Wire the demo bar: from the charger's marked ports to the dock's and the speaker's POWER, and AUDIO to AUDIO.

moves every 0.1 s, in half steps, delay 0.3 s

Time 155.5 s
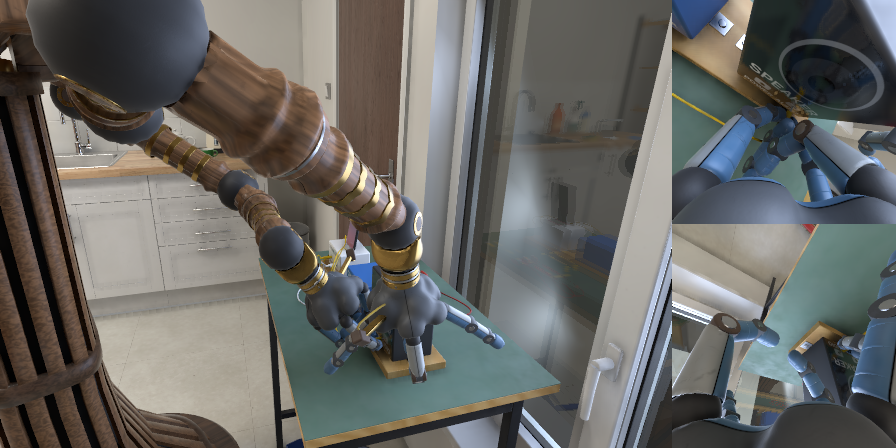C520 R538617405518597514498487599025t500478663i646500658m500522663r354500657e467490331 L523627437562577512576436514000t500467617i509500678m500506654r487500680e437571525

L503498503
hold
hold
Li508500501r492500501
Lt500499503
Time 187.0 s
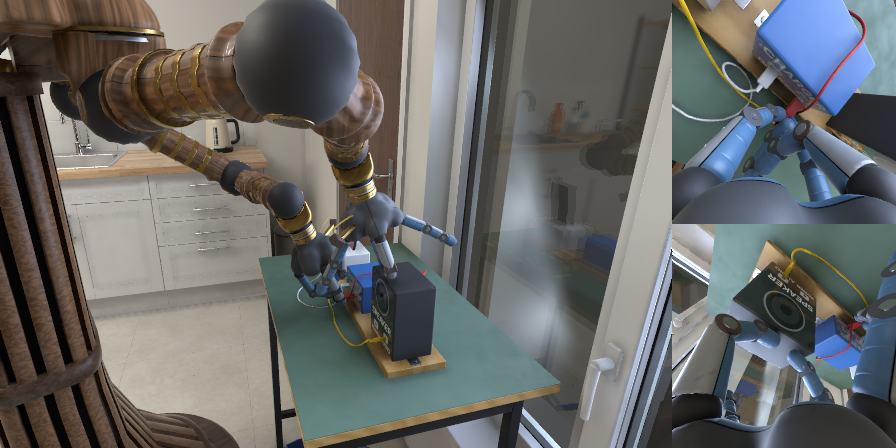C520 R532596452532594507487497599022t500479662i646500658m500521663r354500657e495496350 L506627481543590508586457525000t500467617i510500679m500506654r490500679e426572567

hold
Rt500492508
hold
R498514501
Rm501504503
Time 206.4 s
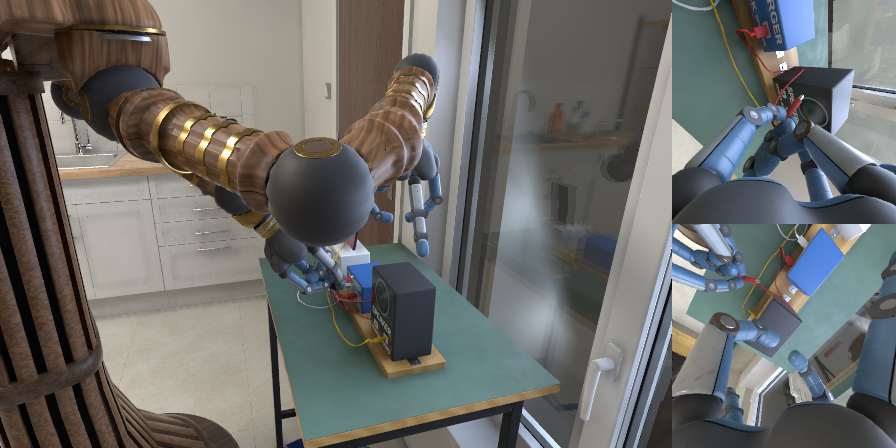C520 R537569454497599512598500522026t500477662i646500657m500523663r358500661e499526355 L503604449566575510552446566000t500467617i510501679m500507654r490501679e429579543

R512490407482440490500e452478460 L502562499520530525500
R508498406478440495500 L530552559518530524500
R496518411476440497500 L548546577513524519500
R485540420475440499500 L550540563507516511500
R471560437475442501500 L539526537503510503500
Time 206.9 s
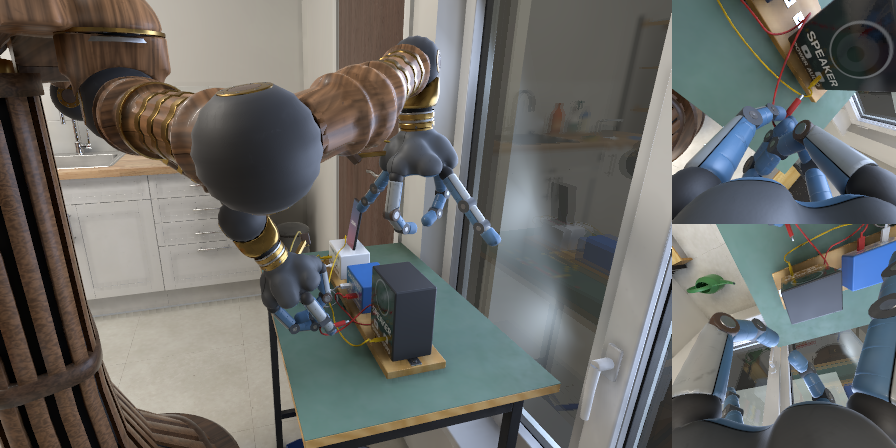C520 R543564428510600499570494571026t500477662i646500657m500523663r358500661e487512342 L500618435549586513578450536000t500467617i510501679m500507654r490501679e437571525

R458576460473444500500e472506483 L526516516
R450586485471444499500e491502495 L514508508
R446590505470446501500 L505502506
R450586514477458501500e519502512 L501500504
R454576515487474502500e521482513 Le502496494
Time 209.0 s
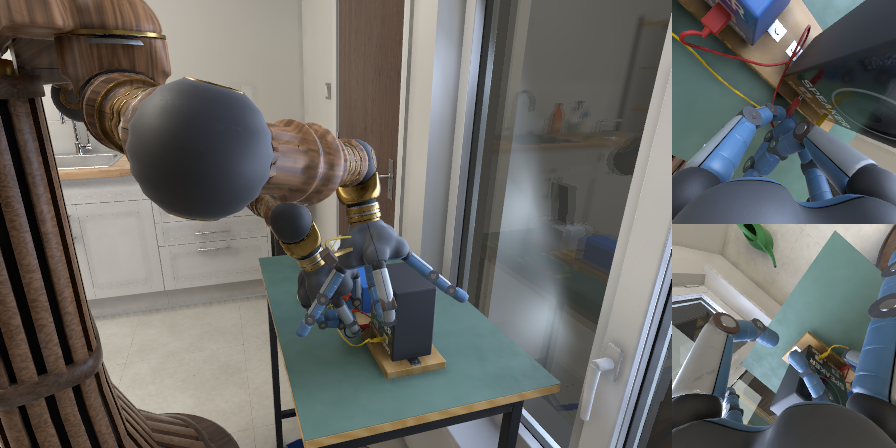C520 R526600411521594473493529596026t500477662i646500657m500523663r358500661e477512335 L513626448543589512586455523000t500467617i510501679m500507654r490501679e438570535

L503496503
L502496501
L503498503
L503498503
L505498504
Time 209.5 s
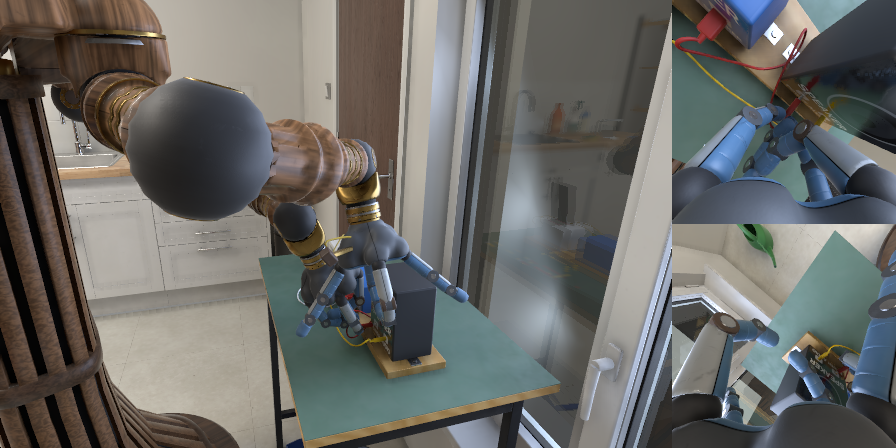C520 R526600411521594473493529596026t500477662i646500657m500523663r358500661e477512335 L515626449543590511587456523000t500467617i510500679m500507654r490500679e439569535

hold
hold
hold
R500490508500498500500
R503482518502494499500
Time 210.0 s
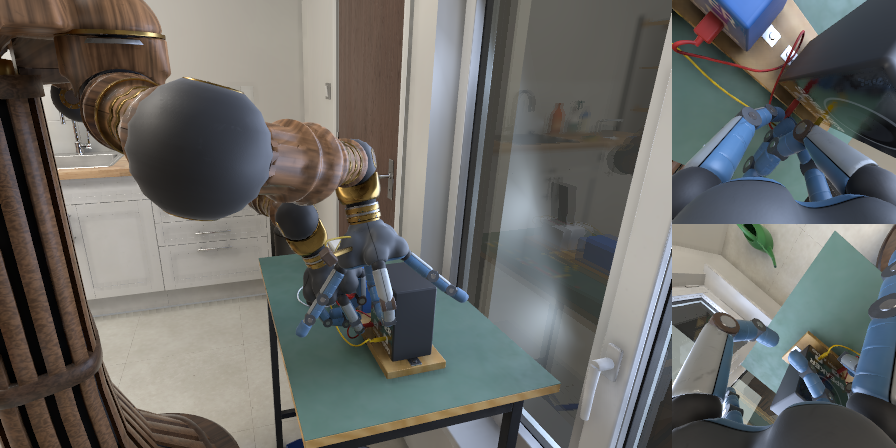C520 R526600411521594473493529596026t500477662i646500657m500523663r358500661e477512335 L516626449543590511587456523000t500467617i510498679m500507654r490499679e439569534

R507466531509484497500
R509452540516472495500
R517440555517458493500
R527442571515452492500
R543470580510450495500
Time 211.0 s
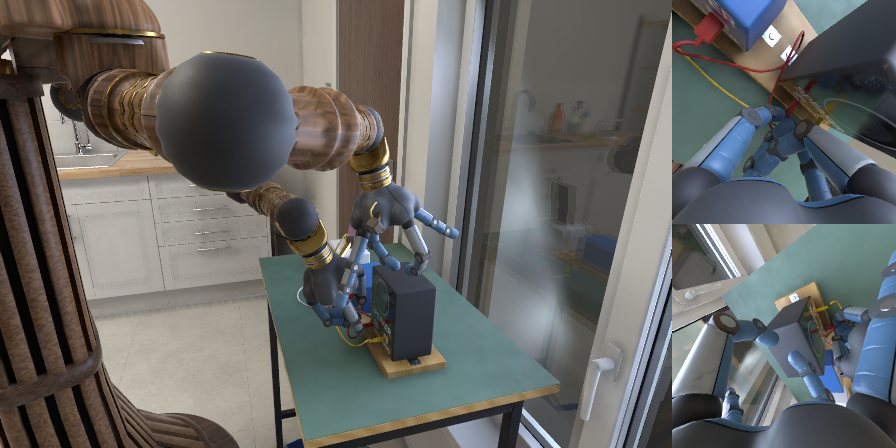C520 R538588436532595499447518583026t500477662i646500657m500523663r358500661e482507338 L516626449543590511587456523000t500467617i510498679m500507654r490498679e439568534

R501520504
R499514502501500498500
Rm500503503
R501508498m500504505
R501508498m500505506
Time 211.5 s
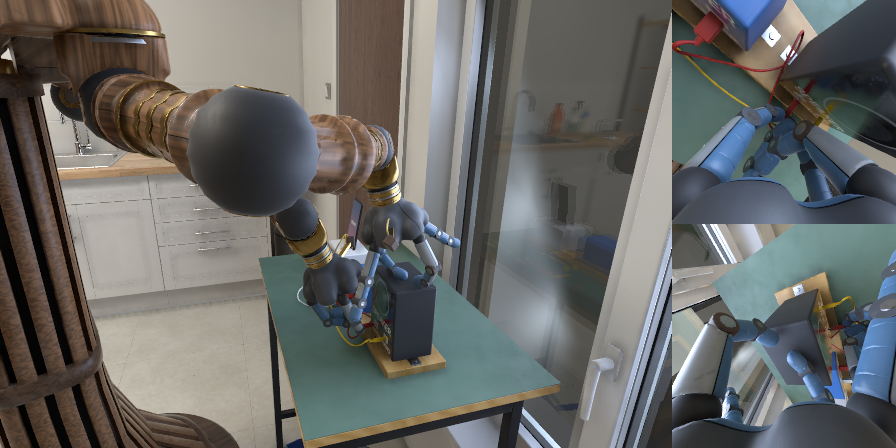C520 R542596440532595503443517580023t500477662i646500657m500520660r358500661e486513341 L516626449543590511587456523000t500467617i510498679m500507654r490499679e439568534

Rm500506507
Rm501507507
Rm501509508 L503498503
Rm501509509 L507498504
Rm501510509 L509498505
Rm501511510 L509498505
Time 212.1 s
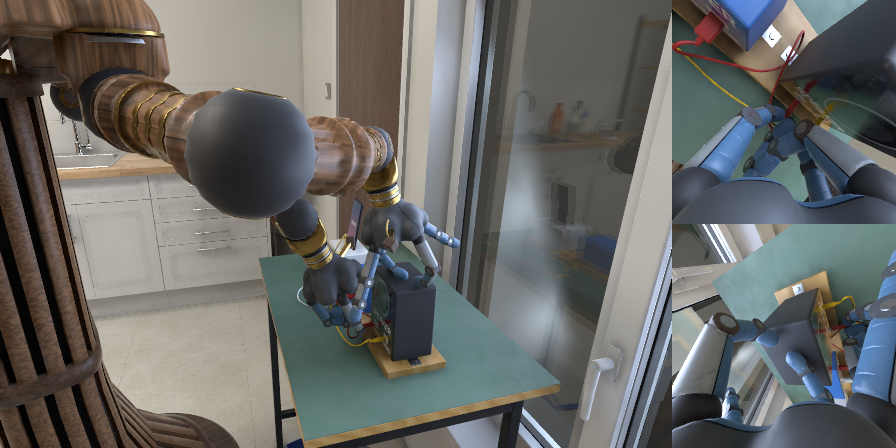C520 R542596440532595503443516581022t500477662i646500657m500519659r358500661e486514341 L516626449543590511587456523000t500467617i510498679m500507654r490499679e439568534

Rm501512510 L511498505
Rm501513510 L511498505
L513498506
Rm501514510 L512498508
Rm501515511 L510498507
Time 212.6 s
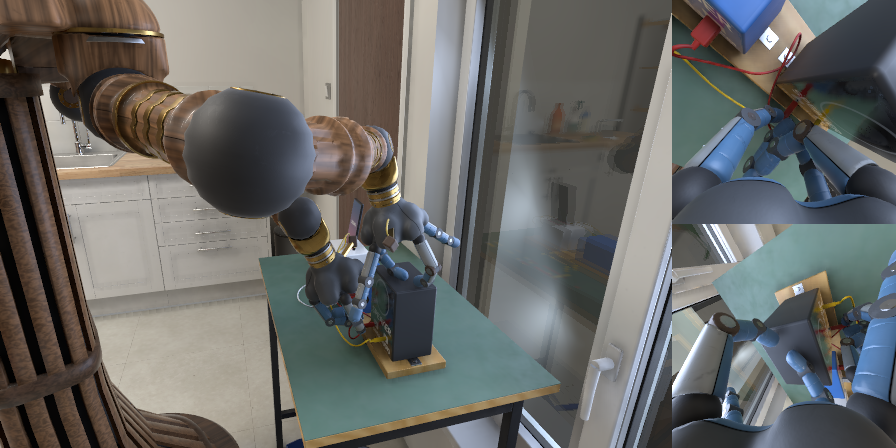C520 R542596440532595503443516581023t500477662i646500657m500519660r358500661e486514341 L517626449543590511587456523000t500467617i510495679m500507654r490496678e439568534

hold
Rm502516511
Rm502517511
hold
Rm502518512 L510498507
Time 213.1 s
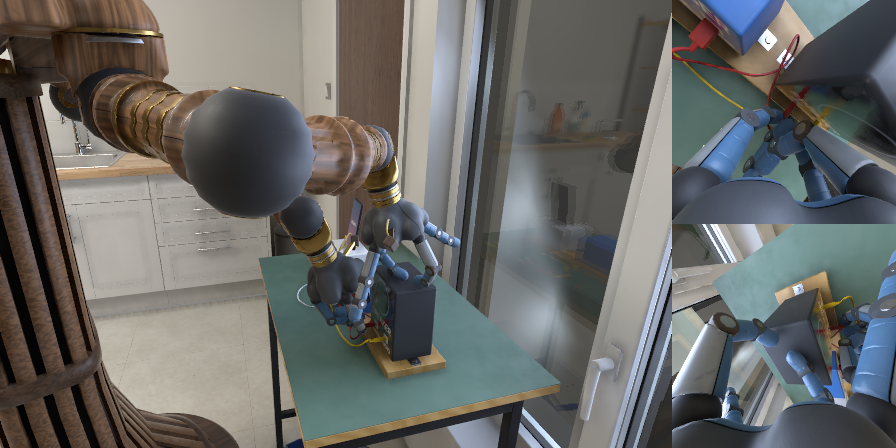C520 R542596440532595503443516581023t500477662i646500657m500520661r358500661e486514341 L518625449542590511587456523000t500467617i510494679m500507654r490494678e439567534

L512498508
Rm502519512 L512498508
Rm502520512 L512498508
hold
Rm501521512
hold
Rm501522512
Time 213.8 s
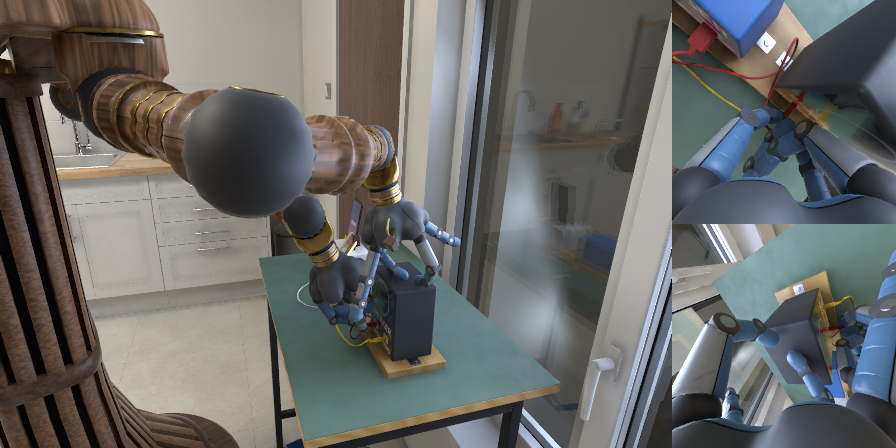C520 R542595440532595503443516581023t500477662i646500657m500520662r358500661e486513341 L519625450542590511587456523000t500467616i510494679m500507654r490494678e440567534

hold
Rm501522513 L501500502
Rm501523513 L496502501
L490504499
L488504498
Rm501524513 L492502500
hold
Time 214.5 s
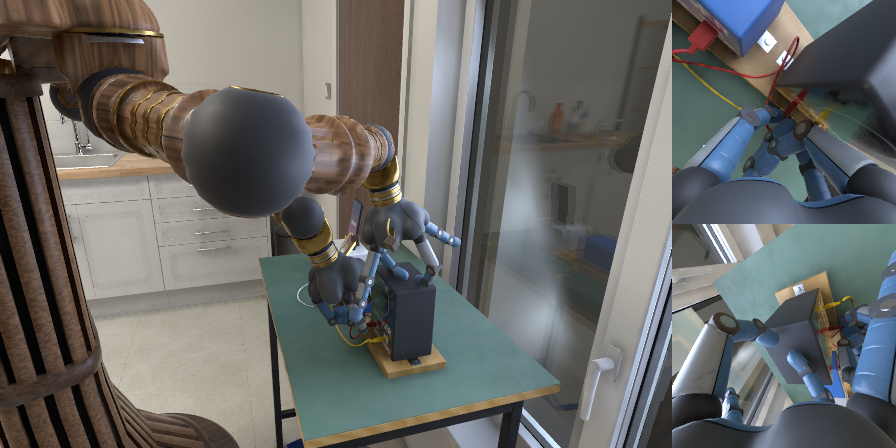C520 R542595440532595503443516581024t500477662i646500657m500521662r358500661e486513341 L518625450543590511587456523000t500467617i510496679m500507654r490496678e439567534

Rm501525513
hold
Rm501525513 Li508500501r492500501
Rm500526513
Lt500499503
Lt500499504i508500501r492500501
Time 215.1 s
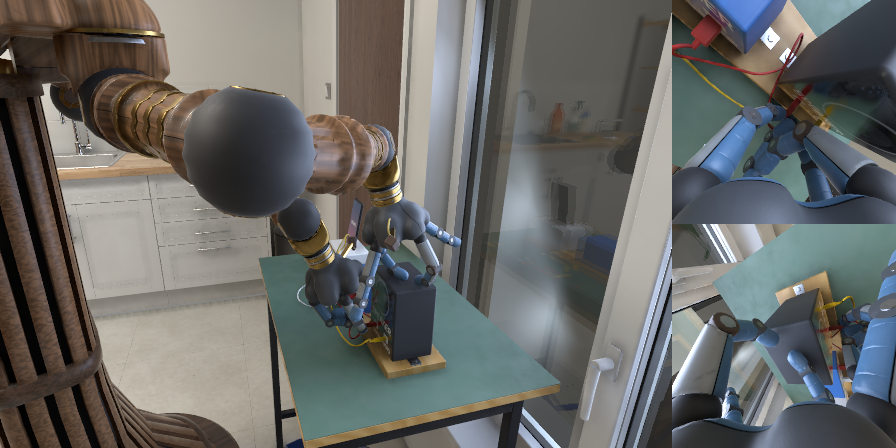C520 R542595440531595503443516581024t500477662i646500657m500521662r358500661e486513341 L517626449543590511587456523000t500467617i510501679m500507654r490501678e439568534

Rm500526514 Lt500498505i507499500r492499500
Li504499499r495499499
Rm501527514 Lr498499500
Lt500499505
Lt500499503
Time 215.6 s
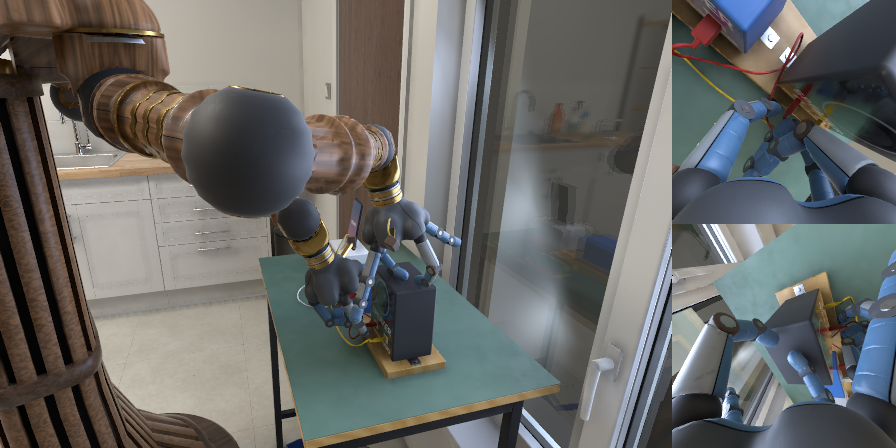C520 R542595439531595503443516581025t500477662i646500657m500522662r358500661e486513341 L517626449543590511587456523000t500467617i520501680m500507654r479501679e439568534

Lt500499502
hold
Rm501528514 Lt500499503
Lt500499504
R497512503 L498498499t500499505
R497504503 L494488500
R496492499m500528514 L487478502t500499505
R501478482 L478462512
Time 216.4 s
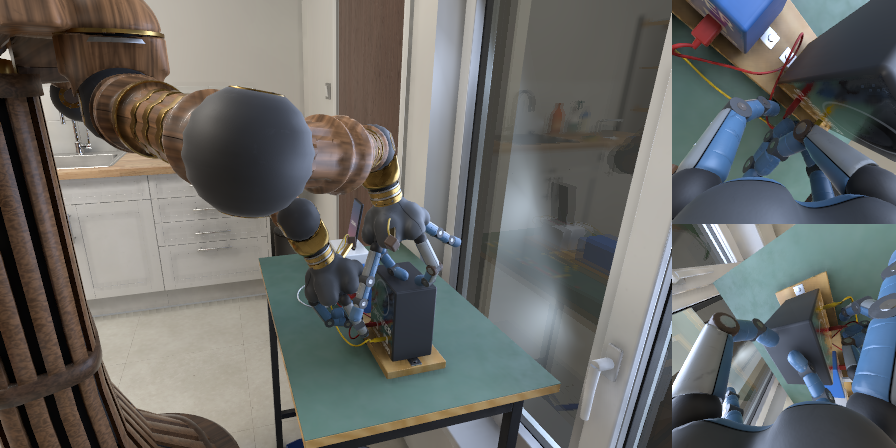C520 R542595439531595503443516581025t500477662i646500657m500522662r358500661e486513341 L517626449543590511587456523000t500467617i522500679m500506654r477500679e439568534

R505462462m501519509 L469452526t500499503
R509436449m502509504 L461448553t500499502
R511414445m501487494e452440471 L453452580
R508416452m500478489 L448460595t500499503
R507430464m499479489 L448468601t500499504
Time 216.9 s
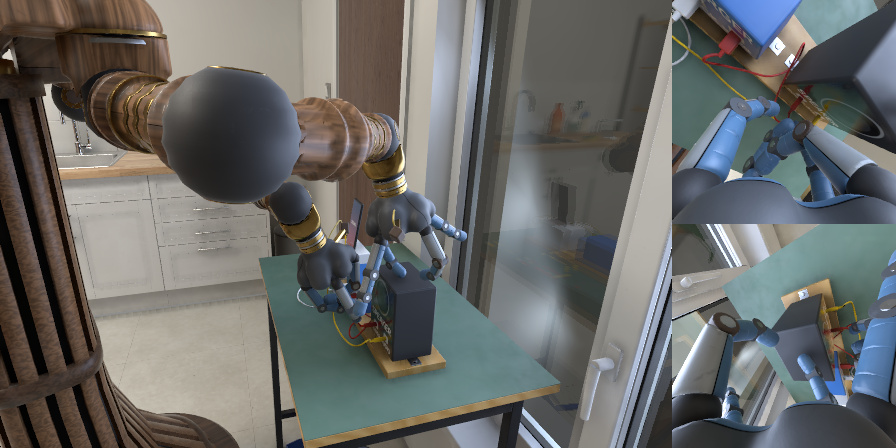C520 R544588434532595503443517580051t500477662i646500657m500547676r358500661e482509338 L512617453543589511586455523000t500467617i522500679m500506654r477500679e439568539

R506454475t500500501 L450474602t500498505
R503474482m500495496 L448476601
R500488492 L444476600e463492587
Rm500499499 L442474600t500499505e478446606
L442474600t500499503e487404619
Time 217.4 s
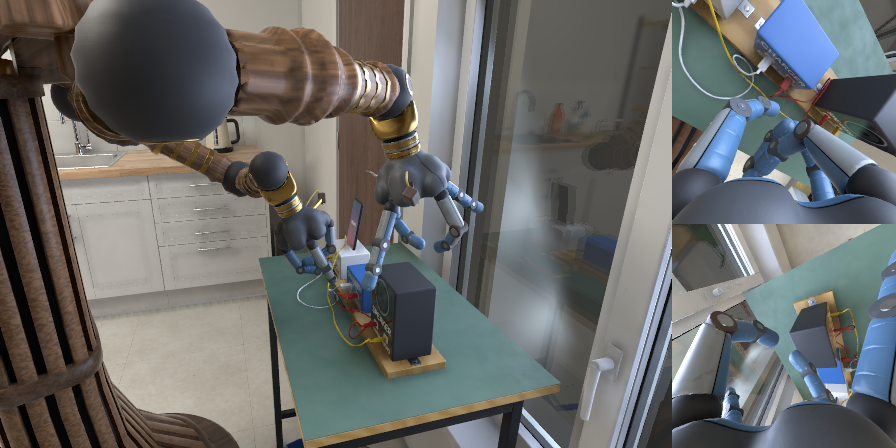C520 R547571423532595503443517581027t500477663i646500657m500524664r358500661e472497332 L498608479544589510586455523000t500467617i522500679m500506654r477500679e430571562

L440476601t500499502e471418610
L436476600e445460592
L435474595t500499503
R496498501 L435472595t500499504
L435472595t500499505
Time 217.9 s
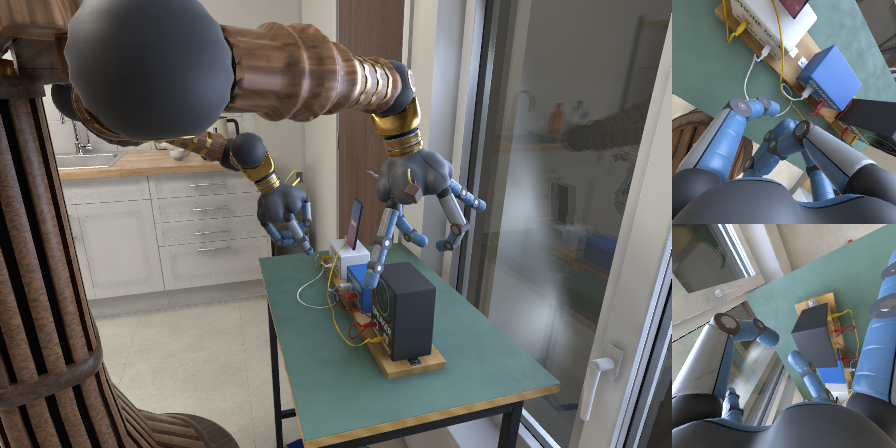C520 R547570423532595502443517581026t500477663i646500657m500523663r358500661e471496332 L483601505544589511586454523000t500467617i522500679m500506654r477500679e420558592

L434472593
L435472591t500499505
L439472582e417446567
L448476568t500499503e430434558
L465484548t500499502
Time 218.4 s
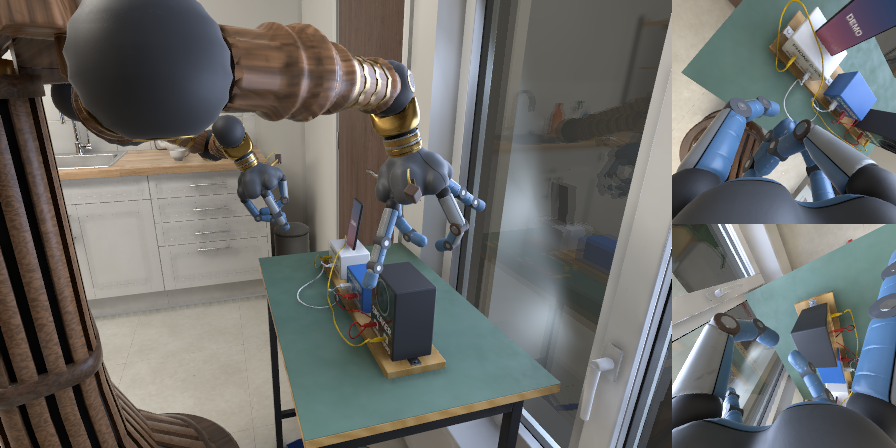C520 R547570423532595502443517581026t500477663i646500657m500523663r358500661e471496332 L465593530544589511586455523000t500467617i522500679m500506654r477500679e396554614

L479490529
L490494514t500499503
Lt500499504
L498500501t500498505
hold
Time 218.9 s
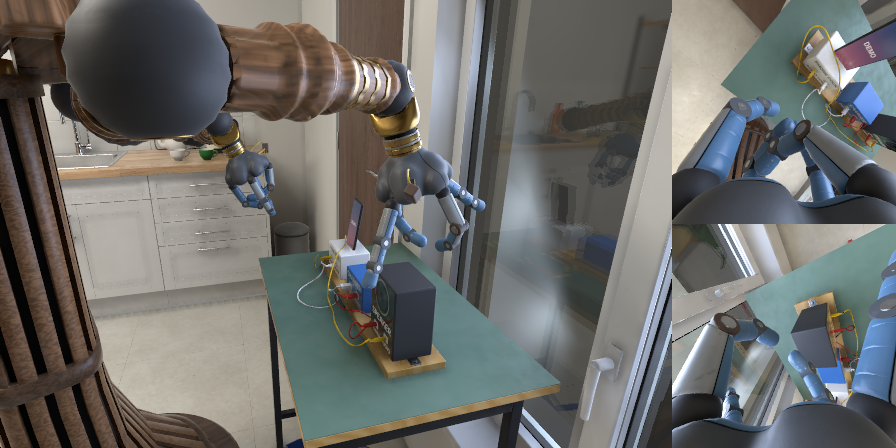C520 R547570423532595502443517581026t500477663i646500657m500523663r358500661e471497332 L455589544543589511586455523000t500467617i522500679m500506654r477500679e377545626

Lt500499505
hold
Lt500499503
Lt500499502
hold
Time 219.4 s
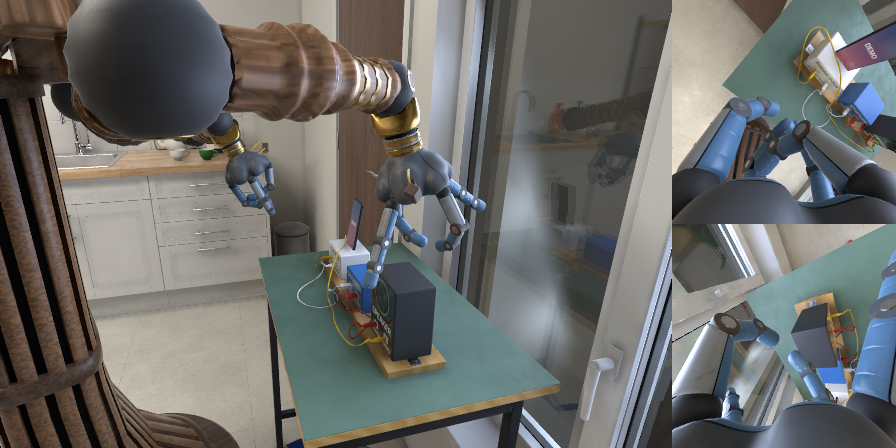C520 R547570423532595502443517581026t500477663i646500657m500523663r358500661e471496332 L455589544543590511587456523000t500467617i522500679m500506654r477500679e377544626

Lt500499503
Lt500499504
Lt500499505
hold
Lt500499505
hold
Lt500499503
Lt500499502
hold
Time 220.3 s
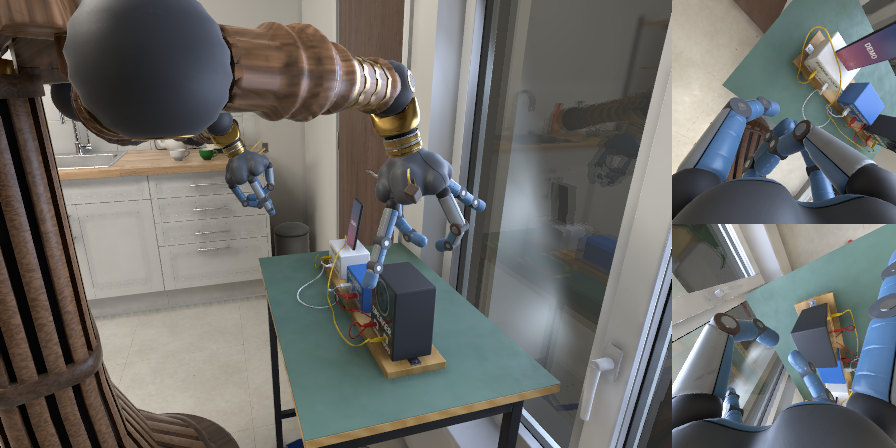C520 R547570423532595502443517581026t500477663i646500657m500523663r358500661e471496332 L455589544543590511587456523000t500467617i522500679m500506654r477500679e377544626

Lt500499503
Lt500499504
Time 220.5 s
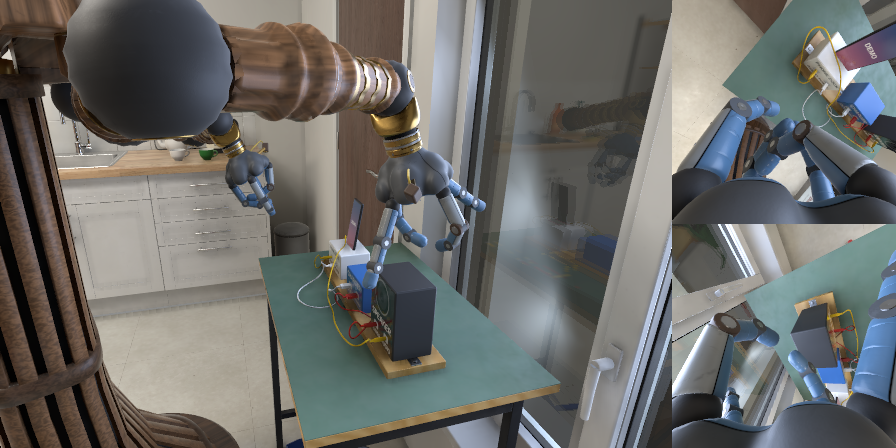C520 R547570423532595502443517581026t500477663i646500657m500523663r358500661e471496332 L455589544543590511587456523000t500467617i522500679m500506654r477500679e377544626

Lt500498505
hold
hold
hold
Lt500499503
Lt500499502
hold
Lt500499503
Lt500499504
Lt500499505
hold
Lt500499505
hold
Lt500499503
Lt500499502
hold
Lt500499503
Lt500499504
Lt500498505
hold
Lt500499505
hold
Lt500499503
Lt500499502
hold
Lt500499503
Lt500499504
Lt500499505
hold
Lt500499505
hold
Lt500499503
Lt500499502
hold
Lt500499503
Lt500499504
Lt500498505
hold
hold
hold
Lt500499503
Lt500499502
hold
Lt500499503
Lt500499504
Lt500499505
hold
hold
hold
Lt500499503
Lt500499502
hold
Lt500499503
Lt500499504
Lt500498505
hold
Lt500499505
hold
Lt500499503
Lt500499502
hold
Lt500499503
Lt500499504
Lt500499505
hold
Lt500499505
hold
Lt500499503
Lt500499502
hold
Lt500499503
Lt500499504
Lt500498505
hold
hold
hold
Lt500499503
Lt500499502
hold
Lt500499503
Lt500499504
Lt500499505
hold
Lt500499505
hold
Lt500499503
Lt500499502
hold
Lt500499503
Lt500499504
Lt500498505
hold
Lt500499505
hold
Lt500499503
Lt500499502
hold
Lt500499503
Lt500499504
Lt500499505
hold
Lt500499505
hold
Lt500499503
Lt500499502
hold
Lt500499503
Lt500499504
Lt500498505
hold
hold
hold
Lt500499503
Lt500499502
hold
Lt500499503
Lt500499504
Lt500499505
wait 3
Lt500499503
Lt500499502
hold
Lt500499503
Lt500499504
Lt500498505
hold
Lt500499505
hold
Lt500499503
Lt500499502
hold
Lt500499503
Lt500499504
Lt500499505
done
